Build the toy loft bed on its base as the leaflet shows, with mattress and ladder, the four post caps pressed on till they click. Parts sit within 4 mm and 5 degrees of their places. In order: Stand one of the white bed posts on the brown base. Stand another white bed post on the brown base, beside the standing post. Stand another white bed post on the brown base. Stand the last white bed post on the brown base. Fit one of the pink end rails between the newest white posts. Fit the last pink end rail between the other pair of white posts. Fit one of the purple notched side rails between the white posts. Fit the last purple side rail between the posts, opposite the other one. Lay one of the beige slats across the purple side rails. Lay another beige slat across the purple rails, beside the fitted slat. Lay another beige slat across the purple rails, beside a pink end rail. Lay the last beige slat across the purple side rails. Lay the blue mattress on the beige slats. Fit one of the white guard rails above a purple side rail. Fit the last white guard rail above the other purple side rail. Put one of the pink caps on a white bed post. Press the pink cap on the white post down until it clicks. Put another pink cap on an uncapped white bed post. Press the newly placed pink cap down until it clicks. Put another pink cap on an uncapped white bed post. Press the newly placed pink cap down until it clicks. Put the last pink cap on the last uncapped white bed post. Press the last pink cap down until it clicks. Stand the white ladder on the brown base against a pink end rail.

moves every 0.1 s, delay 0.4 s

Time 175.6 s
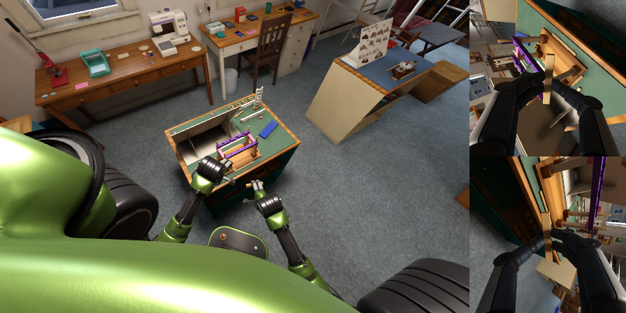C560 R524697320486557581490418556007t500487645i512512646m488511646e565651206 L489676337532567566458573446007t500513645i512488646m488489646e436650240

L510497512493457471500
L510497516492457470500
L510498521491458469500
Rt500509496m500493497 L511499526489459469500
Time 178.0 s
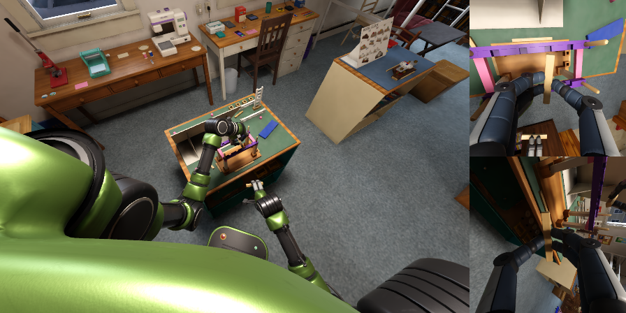C561 R524697320486557581490418556007t500487645i512512647m488512647e565651206 L505677376516597520590477537007t500513645i512488646m488489646e455652279

hold
hold
hold
hold
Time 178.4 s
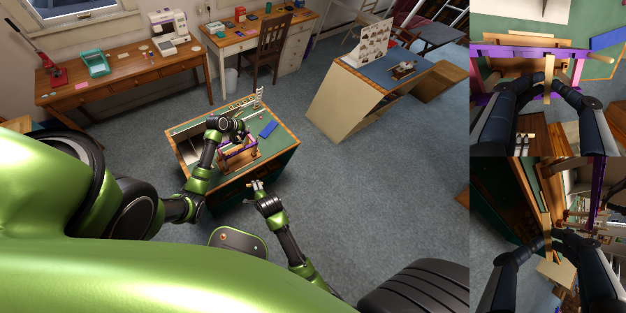C561 R524697320486557581490418556007t500487645i512512647m488512647e565651206 L506681379519597513585477548007t500513645i512488646m488489646e456651283

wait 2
L500502499501500501500
L500505499502500502500
L500507499
L500506499
L501504497
L502502496
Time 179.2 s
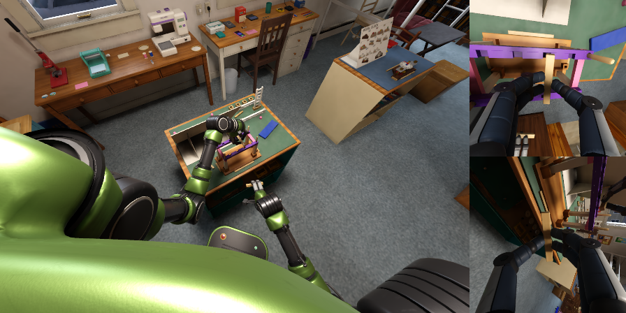C561 R524697320486557581490418556007t500487645i512512647m488512647e565651206 L506681380519597514585477548007t500513645i512488646m488489646e456651283

L501501496499500499500
L500501498497500498500
L498501498
L496500498
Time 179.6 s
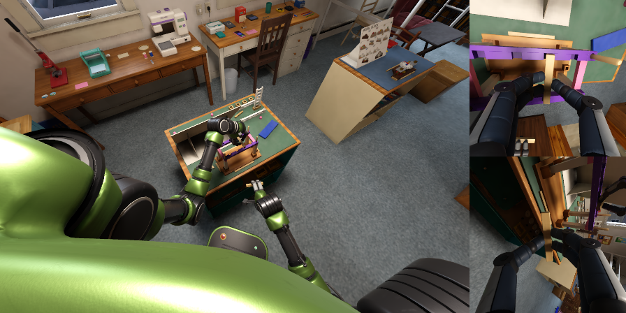C561 R524697320486557581490418556007t500487645i512512647m488512647e565651206 L506684379517597515585478547007t500513645i512488646m488489646e456651282

L497500499498500501500
L498501499497500504500
L501502501495500509500
L503503502493501513500
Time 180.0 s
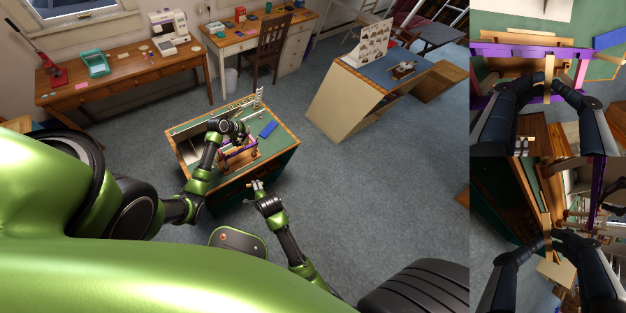C561 R524697320486557581490418556007t500487645i512512647m488512647e565651206 L506684379519597512585477548007t500513645i512488646m488489646e456651283

L504502503492500514500
L504503502493500512500
L502503501495500509500
L501503499497500505500
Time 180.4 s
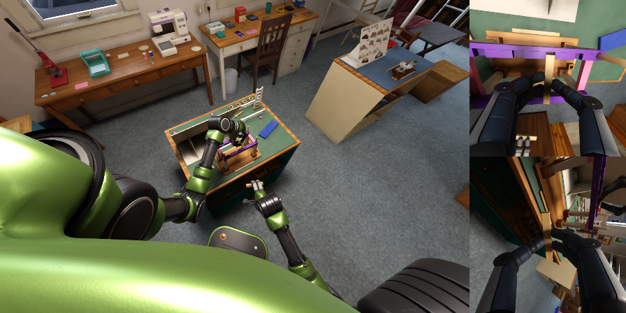C560 R524697320486557581490418556007t500487645i512512647m488512647e565651206 L506685379513599508586484549007t500513645i512488646m488489646e456651284

hold
hold
hold
hold
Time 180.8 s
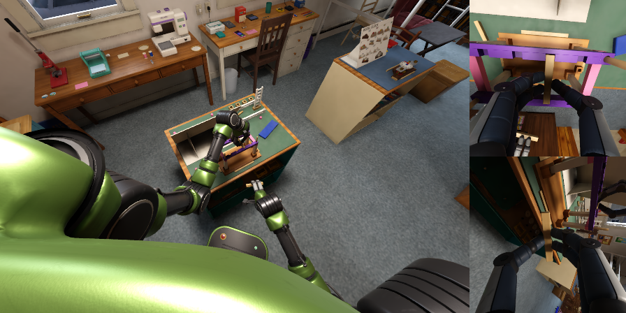C561 R524697320486557581490418556007t500487645i512512647m488512647e565651206 L506686379500600500587500549007t500513645i512488646m488489646e460648291

hold
Lt500496499i500504499m500505498
Lt500501500i500500501m500501500
Lt500501500i500498500m500498500
Lt500502500i500497500m500497500
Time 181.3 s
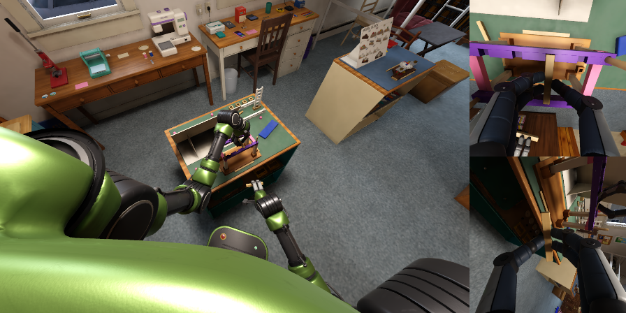C561 R524697320486557581490418556007t500487645i512512647m488512647e565651206 L506686379499600500587501549007t500513645i512488646m488489646e461648292

Lt500503500i500496500m500496500
Lt500503500i500496500m500496500
Lm500496500
Lt500502500i500498500m500497500
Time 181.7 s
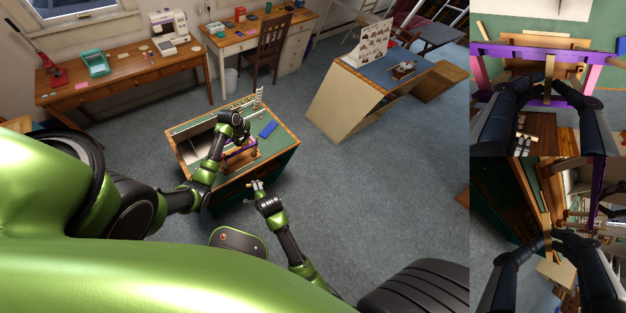C561 R524697320486557581490418556007t500487645i512512647m488512647e565651206 L506686379499600500587501549011t500515645i512487647m488487647e461648292

hold
Li500499500
hold
Lt500501500
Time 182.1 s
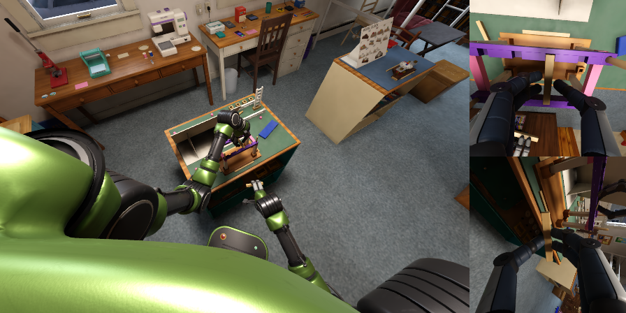C561 R524697320486557581490418556007t500487645i512512647m488512647e565651206 L506687379499600500587501549018t500518645i512483646m488483647e461648292

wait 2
L499488499
L498477499t500504500i500495500m500495500
L495466496
L490462490500499501500
L480460479500498502500
L470462469500496504500
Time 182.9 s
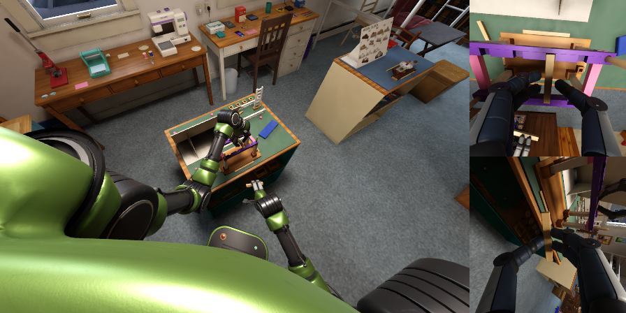C561 R524697320486557581490418556007t500487645i512512647m488512647e565651206 L506685379499600500587501549021t500520645i512482647m488482647e461648292

L462469462500495504500
L458477460500495504500
L453490464499496503500
L449503470499496502500
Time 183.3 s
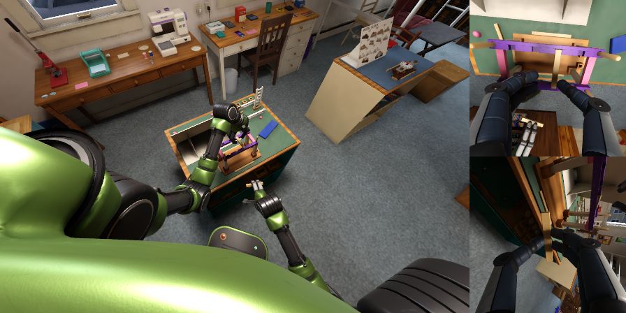C561 R524697320486557581490418556007t500487645i512512647m488512647e565651206 L503674377498600500587501550029t500523645i512477647m488477647e460648292

L445517478500497500500
L444528484500497499500
L444536489500498498500
L446541494500498497500
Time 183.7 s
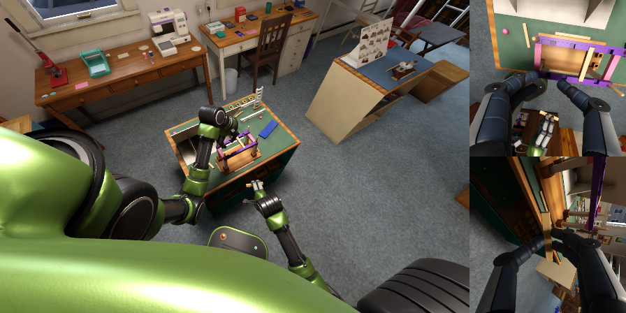C560 R524697320486557581490418556007t500487645i512512647m488512647e565651206 L488665363494600501583505555030t500524645i512477647m488477647e456651283

L449545497500499496500
L451547500501498496500
L455549503501497496500
L461550506501496497500
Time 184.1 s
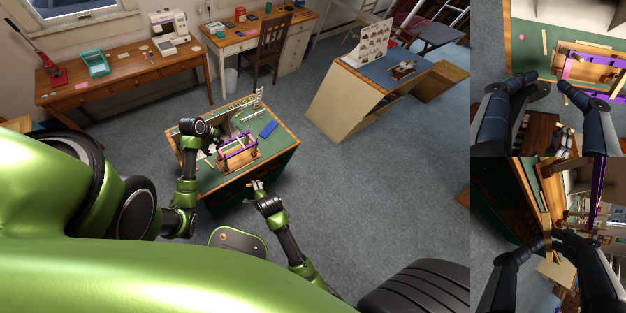C560 R524697320486557581490418556007t500487645i512512647m488512647e565651206 L469675358496600500582503557030t500524645i512477647m488477647e450654271

L474546510500495498500
L489540513500494500500
L509534518500492501500
L523530520500491502500
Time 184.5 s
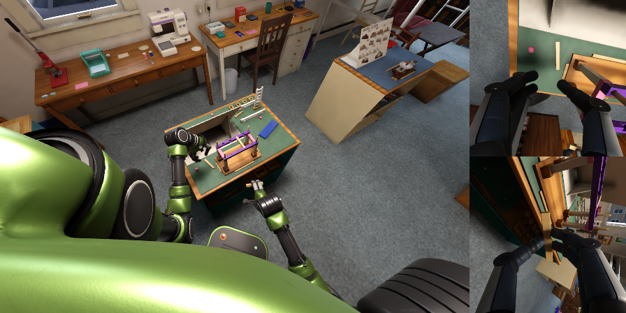C560 R524697320486557581490418556007t500487645i512512647m488512647e565651206 L453691359501600500580499560030t500524645i512477647m488477647e449654265

L525527517500492502500
L519525512
L510517505
L504508502501499500500
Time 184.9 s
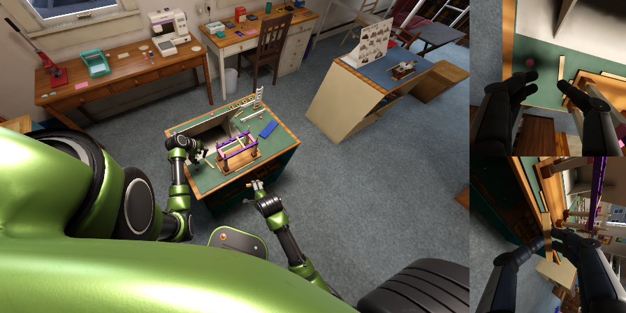C560 R524697320486557581490418556007t500487645i512512647m488512647e565651206 L449704363502600500576498564030t500524645i512477647m488477647e449654267

hold
L500500499
hold
hold
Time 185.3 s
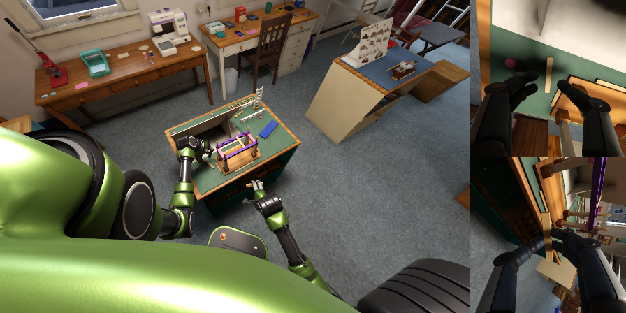C561 R524697320486557581490418556007t500487645i512512647m488512647e565651206 L456713368501600499572500570030t500524645i512477647m488477647e448654270

hold
L501508498500499500500i500501500m500501500
L502516498t500496499i500503499m500503499
L502524497t500497500i500503500m500503500
L502525498500499500500t500499500i500502500m500502500
L501524499t500496499i500504499m500504499
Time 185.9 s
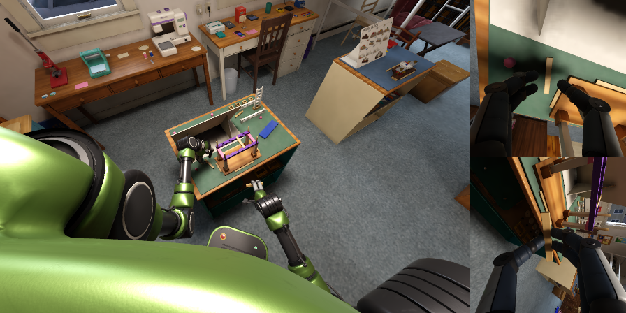C561 R524697320486557581490418556007t500487645i512512647m488512647e565651206 L456713368501600500571500570030t500524645i512477647m488477647e449654270

L501520499t500499500i500501500m500501500
Rt500507497i500493497m500492497 L501513499t500496499i500503499m500503499
Lt500501500i500500501m500500501
L500502499t500497499i500503499m500503499
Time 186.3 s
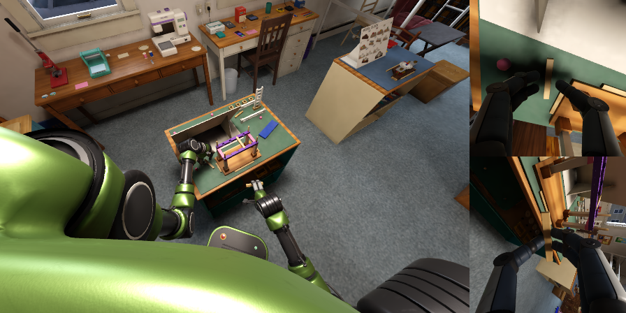C560 R524697320486557581490418556007t500487645i512512647m488512647e565651206 L457720368501600500571500571025t500521645i512479646m488479646e449654270

Lt500501500i500500501m500500501
Lt500497499i500503499m500503499
Lt500494499i500505499m500505499
Lt500495499i500504499m500504499
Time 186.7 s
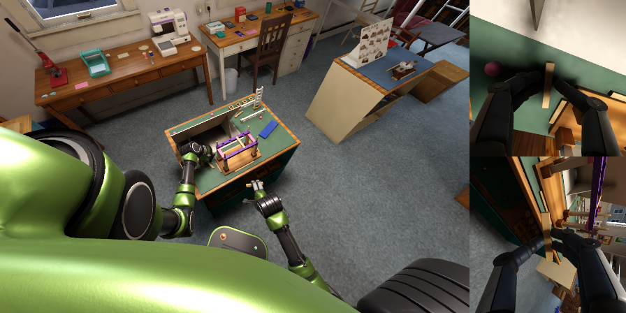C561 R524697320486557581490418556007t500487645i512512646m488512646e565651206 L457725368501600500570500571020t500518644i512482646m488482646e449653271

Lt500495499i500504499m500504499
Lt500495499i500504499m500504499
Li500504499
L500495499i500504499m500504499
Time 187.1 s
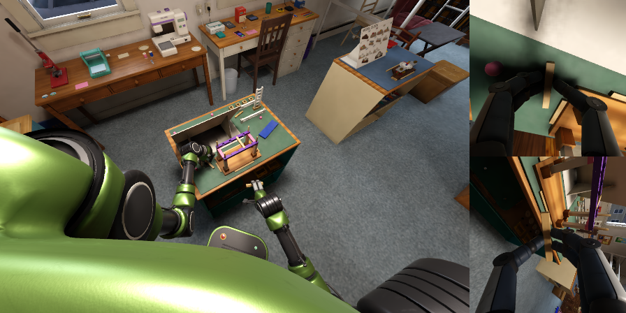C560 R524697320486557581490418556007t500487645i512512646m488511646e565651206 L457726368501600500570500571015t500516643i512484645m488484645e449653271

L500486499t500496499i500505499m500504499
L500479499m500505499
L499476499
L500480499t500495498
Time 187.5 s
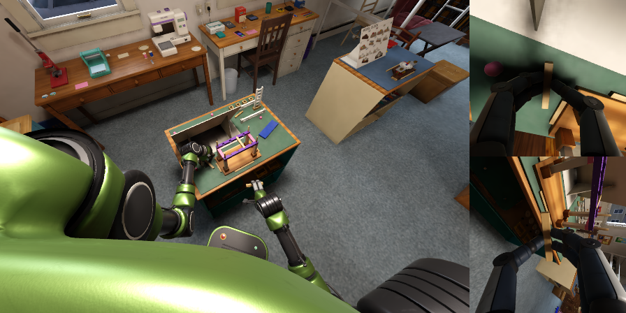C560 R524697320486557581490418556007t500487645i512512646m488511646e565651206 L457726368501600500570500571009t500512643i512486645m488487645e449653271

L500487499t500494498
hold
Li500505499
hold
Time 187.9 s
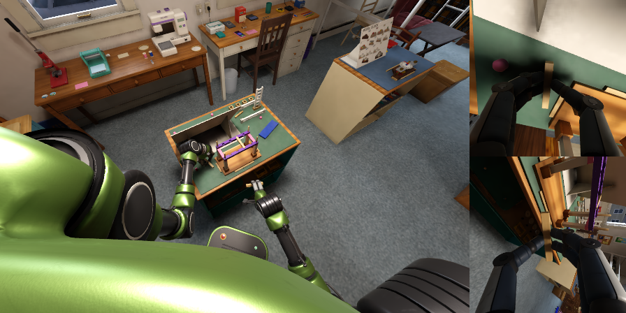C561 R524697320486557581490418556007t500487645i512512646m488511646e565651206 L457720368501600500570500571008t500513644i512487645m488487645e449654270

hold
hold
hold
L497489498500499499500
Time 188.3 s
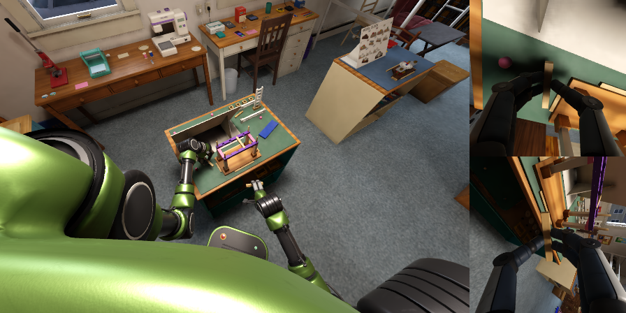C560 R524697320486557581490418556007t500487645i512512646m488511646e565651206 L457718368501600500570500571008t500512644i512487645m488487646e449654270

L493478497499497498500
L485467492498493496500
L480461487497490493500
L483456484498490492500
L493453484499492491500
